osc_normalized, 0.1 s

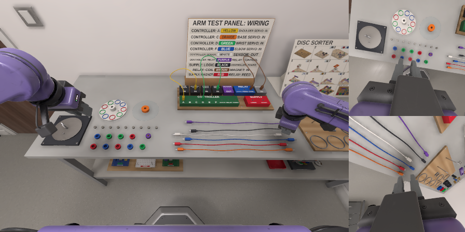R 437 -448 122, 9 -43 -90, 75 -57 35, 21. L 421 290 245, 37 0 -93, 0 -100 0, 21. Head 0 52. Camera 125 0 595, 62 0 -78, 0 -100 0

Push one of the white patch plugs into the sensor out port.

[0.004, -0.003, -0.008, -0.069, 0.065, 0.065, 0.56, 0.000, 0.000, 0.000, 0.000, 0.000, 0.000, 0.55, 0.000, 0.000]
